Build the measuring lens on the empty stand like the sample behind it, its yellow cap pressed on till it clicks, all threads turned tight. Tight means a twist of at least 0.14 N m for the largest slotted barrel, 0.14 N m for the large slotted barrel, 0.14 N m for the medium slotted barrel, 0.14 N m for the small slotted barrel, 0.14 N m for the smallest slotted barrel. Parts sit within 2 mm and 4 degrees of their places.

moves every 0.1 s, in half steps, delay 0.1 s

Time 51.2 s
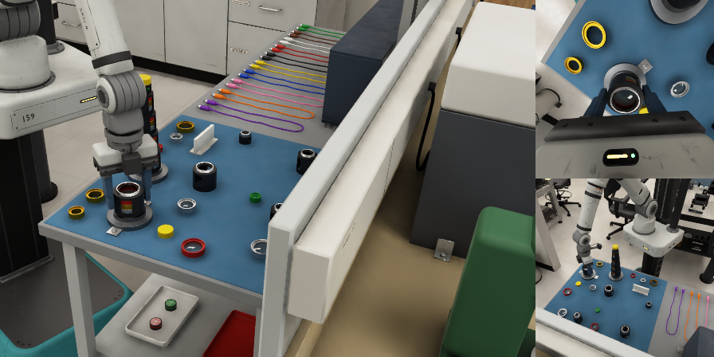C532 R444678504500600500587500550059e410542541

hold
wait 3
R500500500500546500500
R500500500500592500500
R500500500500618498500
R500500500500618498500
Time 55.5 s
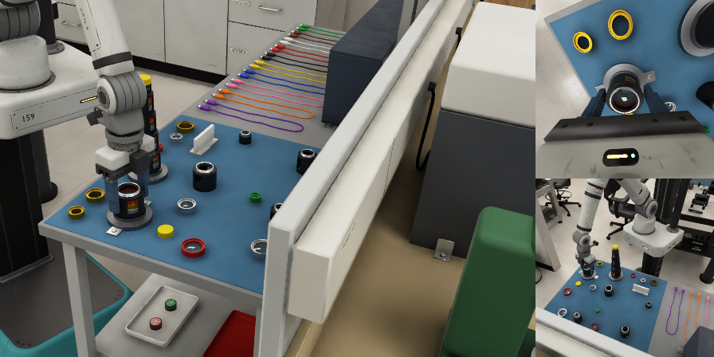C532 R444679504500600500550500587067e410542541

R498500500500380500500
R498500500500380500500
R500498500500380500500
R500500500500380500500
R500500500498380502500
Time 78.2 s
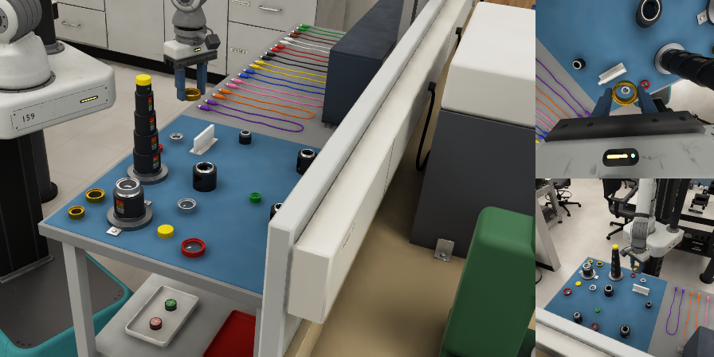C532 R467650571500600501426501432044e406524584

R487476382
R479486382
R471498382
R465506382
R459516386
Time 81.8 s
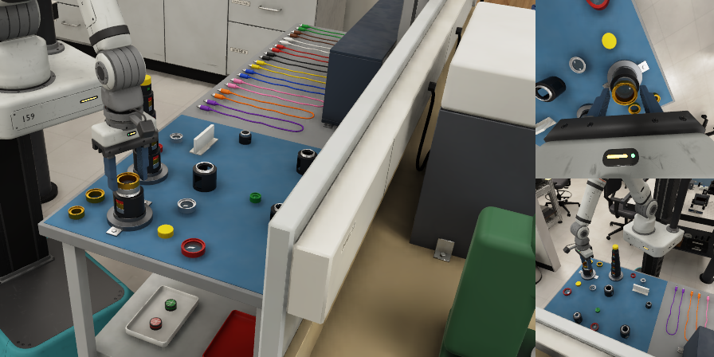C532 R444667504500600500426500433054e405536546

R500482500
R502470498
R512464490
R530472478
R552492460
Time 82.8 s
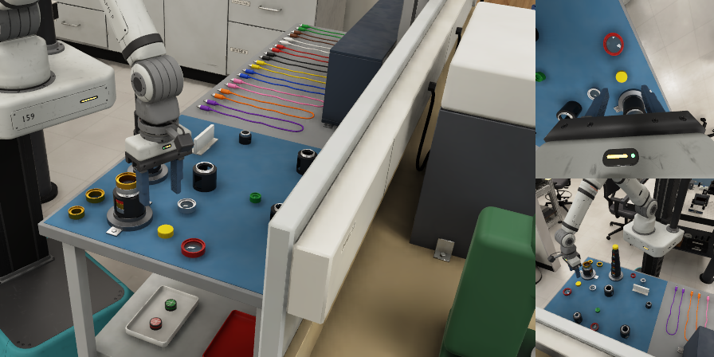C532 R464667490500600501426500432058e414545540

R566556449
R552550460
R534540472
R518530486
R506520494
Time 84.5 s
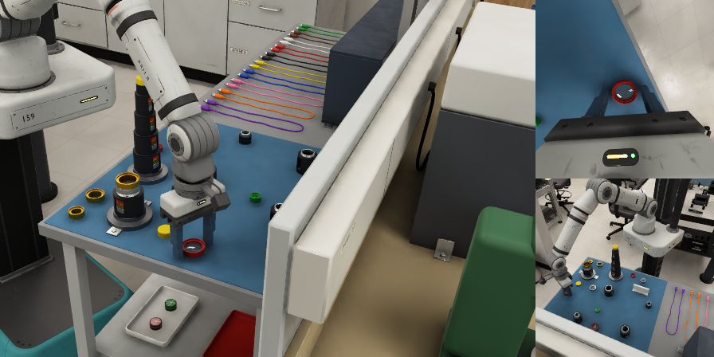C532 R478687480500600500426500432058e427568529

hold
R500498500498500500475
hold
hold
hold
hold
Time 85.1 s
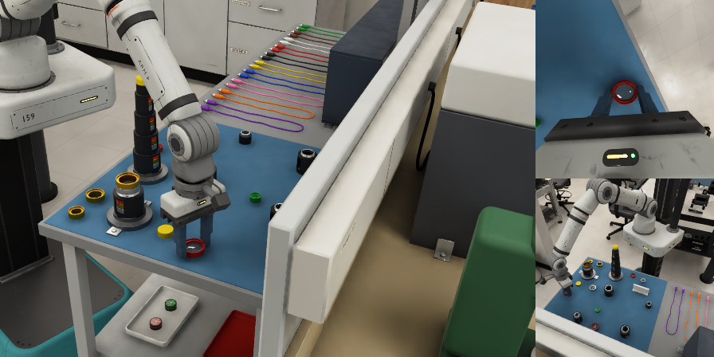C532 R478687480500600500426500432044e427568529

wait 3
R496486502
R492470506
R480450514
R468436524
R454426534
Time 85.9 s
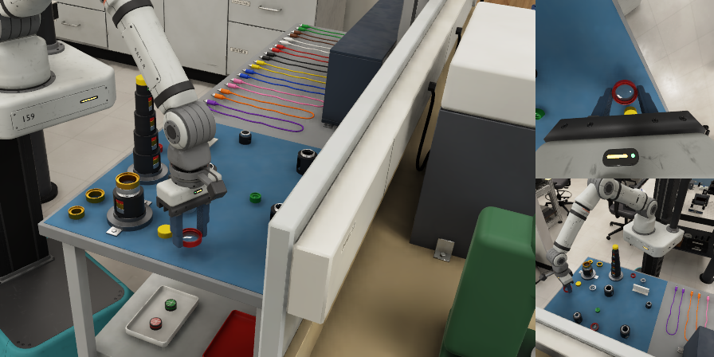C532 R476680482500600499426500432044e425564531

R444424542502500500500
R436428548
R430434553
R426442557
R426452559
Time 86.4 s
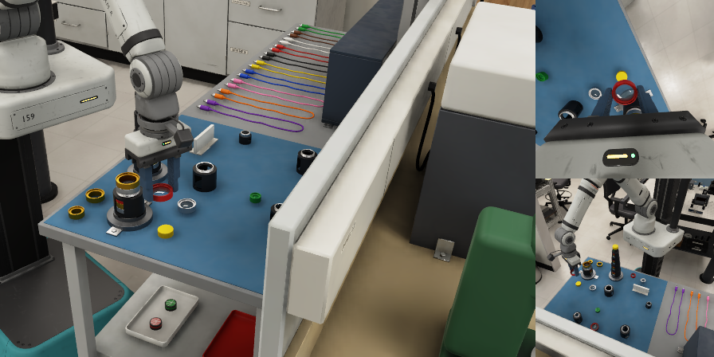C532 R460663492501600500426500432044e413544541

R430470555
R438486548
R456502534
R472512520
R488514508
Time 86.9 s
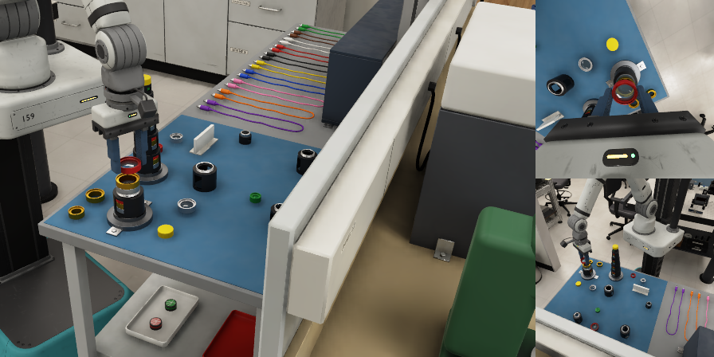C532 R445658503500600500426500432044e402532550

R496512504
hold
R500502500
hold
hold
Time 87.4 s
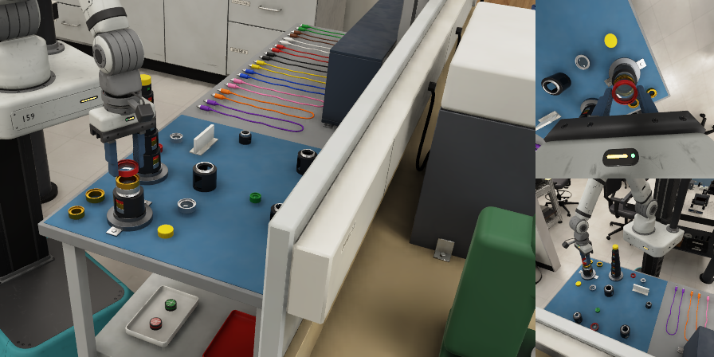C532 R444660504500600500426500432044e402532550

hold
R500508502
R500516502
R500520500
R500516500
R500510500
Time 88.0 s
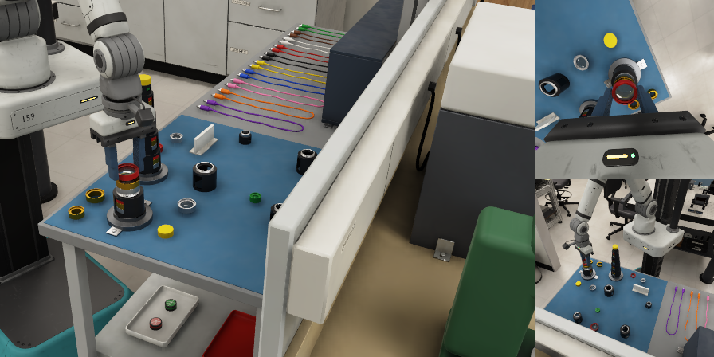C532 R444663504500600500426500432044e403534548

R500506500
R500504500
hold
hold
R500500500
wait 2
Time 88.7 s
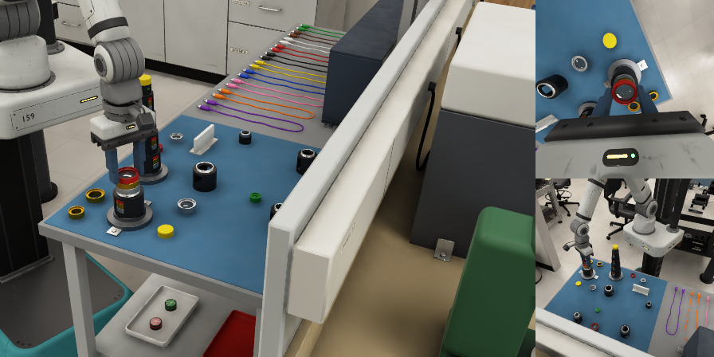C532 R444664504500600500426500432044e404534548

hold
R500500500500500500510
hold
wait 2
R500494500500500500511
R500484500
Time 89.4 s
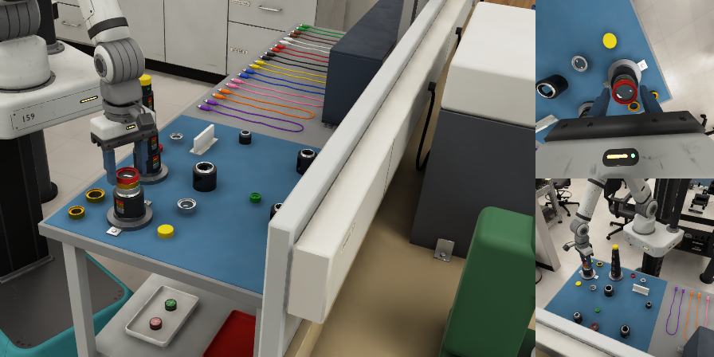C532 R444664504500600500426500432054e404534548

R506472502
R520464506
R542462512
R566464523
R582470537
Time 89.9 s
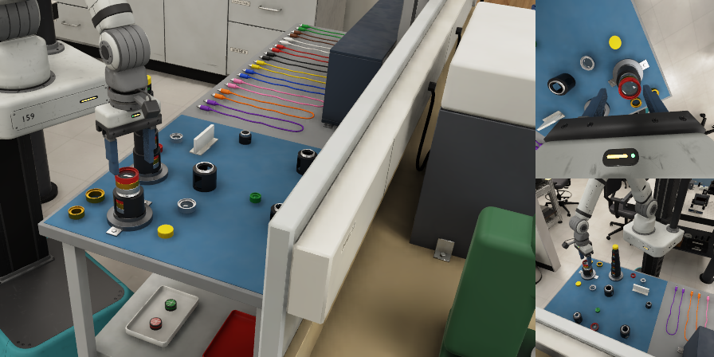C532 R448658505500600500426500432065e403532551

R590482551
R588498561
R581514571
R569528577
R557544580
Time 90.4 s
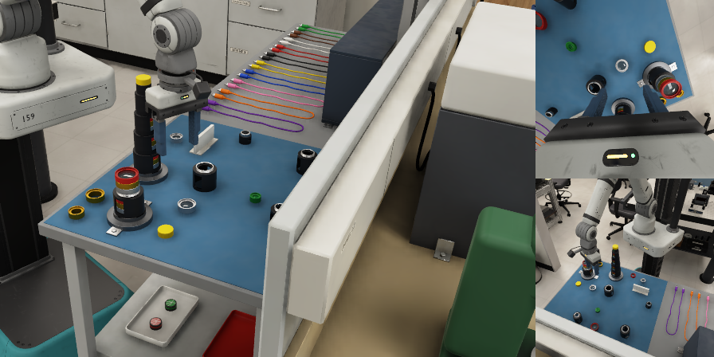C532 R468655519499600500426500432065e412534558

R545556574
R530564560
R516562542
R506550524
R502534512
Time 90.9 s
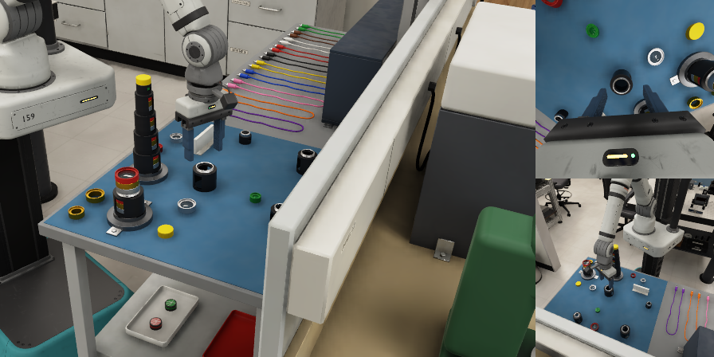C532 R478668536499600500426499433065e423540562

R502520504
R500512502
R500506500
hold
hold
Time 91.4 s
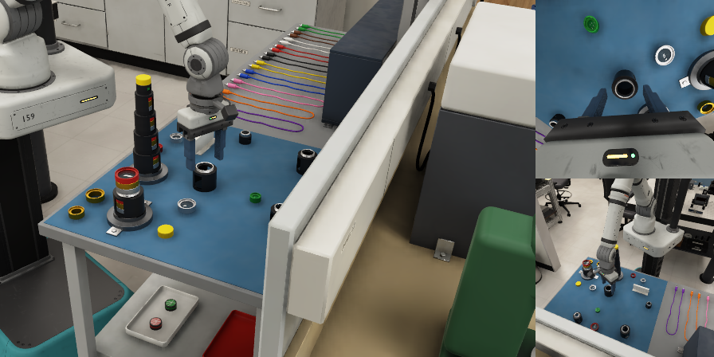C532 R478674537500600500426500432065e426542562

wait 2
R500512500
R500526500
R498538500
R500540500
R498532500
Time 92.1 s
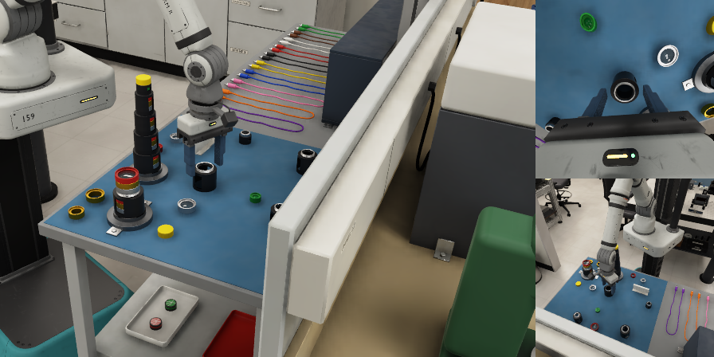C532 R478678537500600500426500432065e428545561

R500522500
R500510500
hold
hold
R500500500500500498475
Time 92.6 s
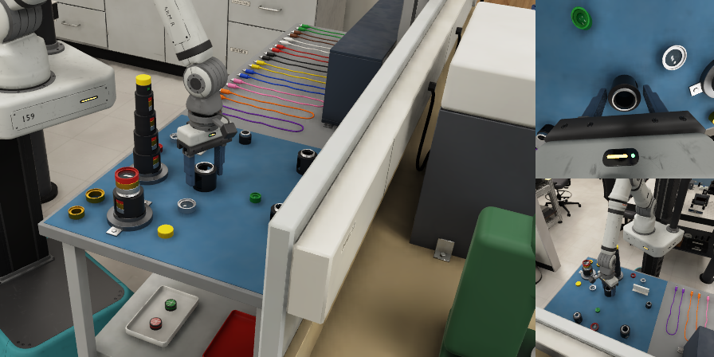C532 R478683537500600500426500432065e431548559

hold
hold
hold
hold
hold
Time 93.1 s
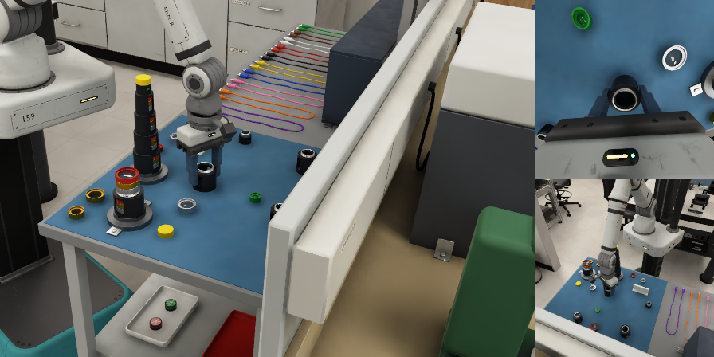C532 R478683537501600500426500433051e431548559

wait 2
R500484498
R500468492
R500452472
R500442448
R493438426
R485438416500500502500
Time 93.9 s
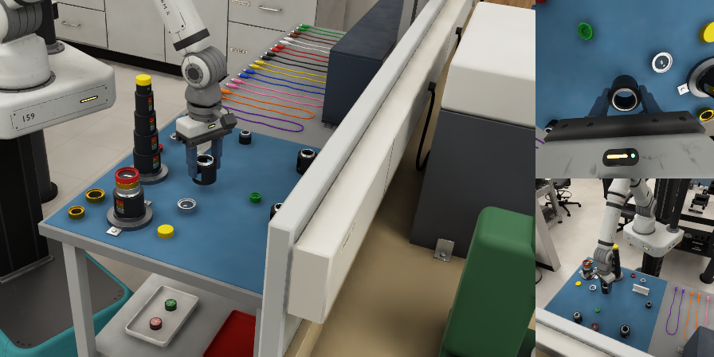C532 R478675532501600500426501432051e427544558

R469442414
R457444416
R441446426
R428448439
R414454455
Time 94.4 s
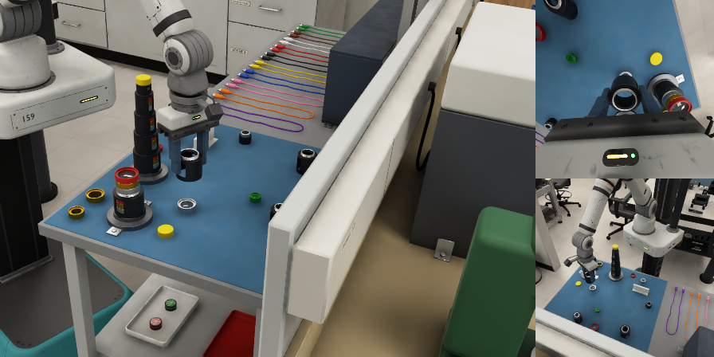C532 R471661511500600501426501432051e416539552

R406460469
R408472485
R418482497
R438496504
R458504506
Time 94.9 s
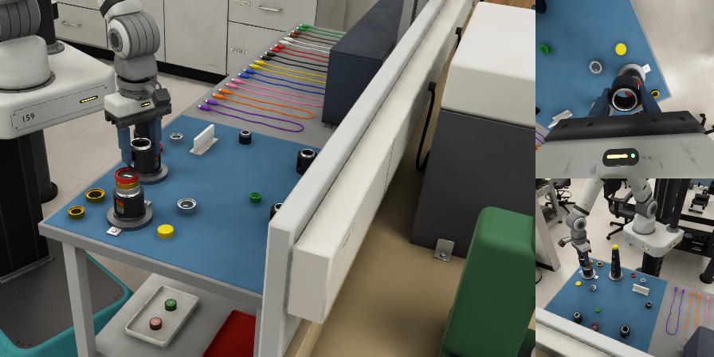C532 R449652503501600500426501432051e401531552

R480508504
R494510502
hold
hold
hold
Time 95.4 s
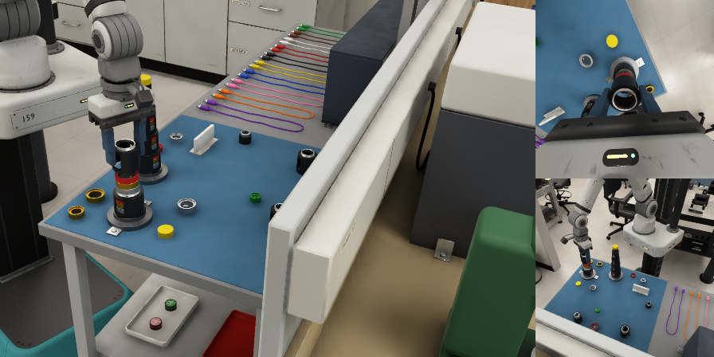C532 R444654504500600500426500432051e399530552

hold
R500500500
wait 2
R500502500
R500506500
R500510500
R498512500
R498510500
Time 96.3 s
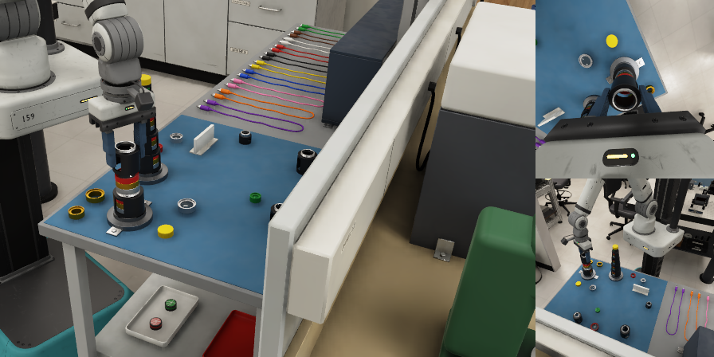C532 R444655504500600500426500432051e400530552

R500510500
R500510500
R500510500
R500510500
R500510500
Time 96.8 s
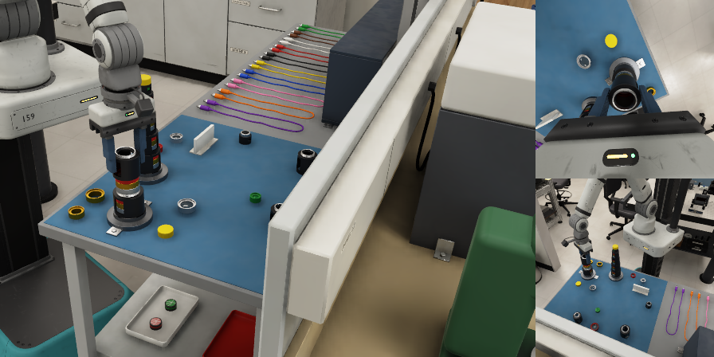C532 R444658504500600500426500432051e401531551

R500512502
R500510500
R500510500
R500510500
R500510502
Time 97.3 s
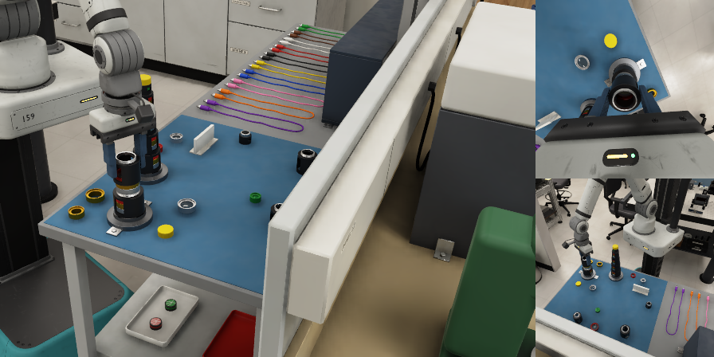C532 R444661504500600500426500432051e402533549

R500510500
R500510500
R500510500
R500510500
R498510500
